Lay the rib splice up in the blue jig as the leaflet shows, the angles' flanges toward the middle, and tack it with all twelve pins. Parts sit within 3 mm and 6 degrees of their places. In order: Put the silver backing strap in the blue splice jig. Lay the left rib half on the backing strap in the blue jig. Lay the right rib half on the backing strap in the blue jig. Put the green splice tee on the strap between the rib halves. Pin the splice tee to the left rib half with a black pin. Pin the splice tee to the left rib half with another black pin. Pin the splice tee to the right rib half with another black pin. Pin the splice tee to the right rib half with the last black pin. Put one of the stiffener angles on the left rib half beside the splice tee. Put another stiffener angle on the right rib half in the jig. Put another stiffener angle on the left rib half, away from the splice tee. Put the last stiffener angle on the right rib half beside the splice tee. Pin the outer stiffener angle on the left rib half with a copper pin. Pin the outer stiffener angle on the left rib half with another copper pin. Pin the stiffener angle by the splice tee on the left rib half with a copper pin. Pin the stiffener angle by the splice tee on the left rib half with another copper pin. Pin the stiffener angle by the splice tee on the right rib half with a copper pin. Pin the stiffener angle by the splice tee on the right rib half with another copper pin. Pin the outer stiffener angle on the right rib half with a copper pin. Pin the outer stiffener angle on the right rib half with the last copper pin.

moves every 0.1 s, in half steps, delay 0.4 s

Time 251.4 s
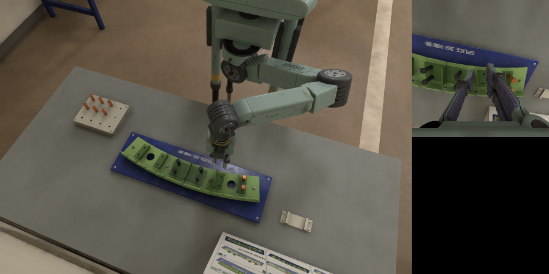C560 R502713354499600499599501485024e585666388

R406500553500504500500e408508447
R404500553500504500500e402508451
R404500553500506500500
R404500553500506502500e397498471
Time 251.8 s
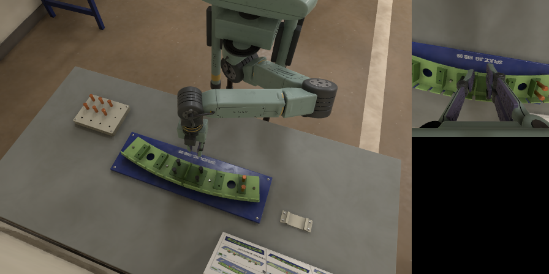C560 R482713365499600500598501481024e571664377

R406500553500506502500e393514471
R408502551e395508481
R404502553500504500500e392492496
R406500553500506500500
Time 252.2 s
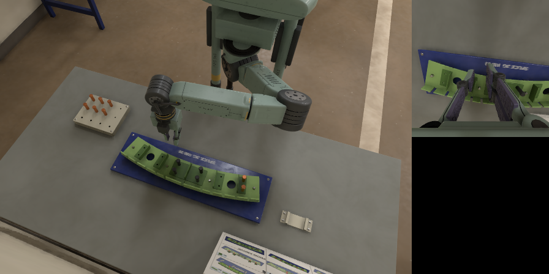C560 R458713377500600499597500477024e544664365

R406498553500506502500e392506506
R406500551500506502500e390524506
R404502551500506502500e390520516
R404502553e397504529
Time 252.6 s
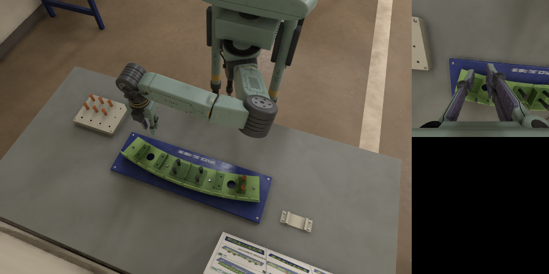C560 R438713388501600500597499474024e521663363

R408500551500504502500
R406500553500506502500
R408508549
R411518547500502502500
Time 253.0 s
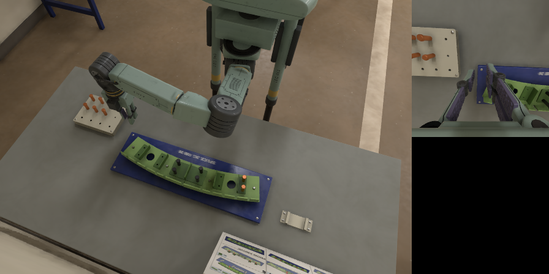C560 R417713398501600500595499470024e497666366

R441536530
R476548511
R494544500
R500532500
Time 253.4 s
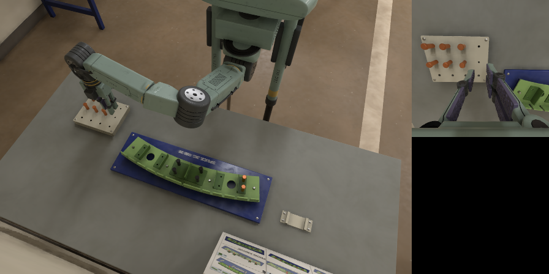C560 R397714409501600500595499467024e477668376

R502516500
R500506498
hold
hold
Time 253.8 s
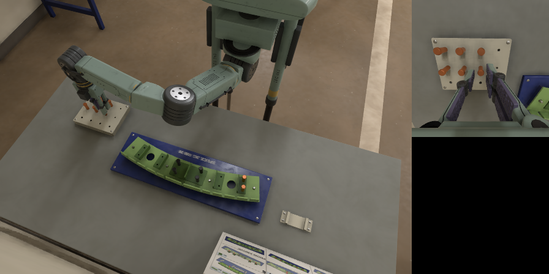C560 R391723412500600500594500467024e474672376

R500500500500502500484
hold
hold
hold
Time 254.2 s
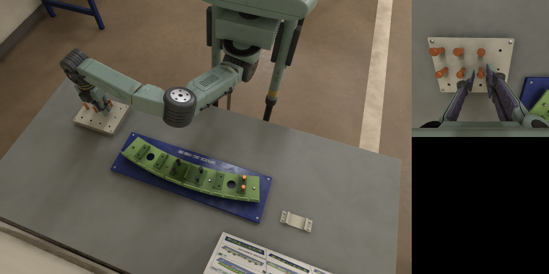C560 R391724412500600500594500467024e474672376

hold
hold
R500496500
R500476500
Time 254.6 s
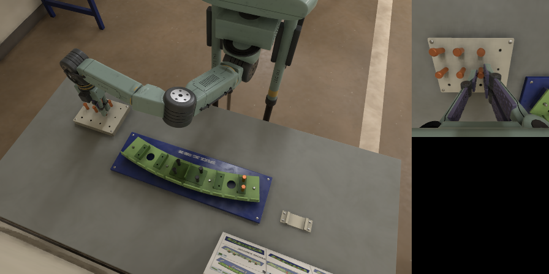C560 R391724412500600500594500466013e474672376

R502450498
R514424492
R531414479
R553428462500498498500
R574450448500496498500
